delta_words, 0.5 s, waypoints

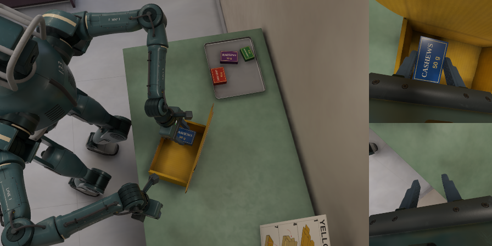R -133 1250 186, 16 99 -5, 94 -17 -30, 45. L -28 1330 480, 42 90 -14, -31 0 -95, 54. Base. Camera 2215, -2 93 37, 100 2 0

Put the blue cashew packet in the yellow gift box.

R right 0 L left 1 down 60 tipaway 0 close 5
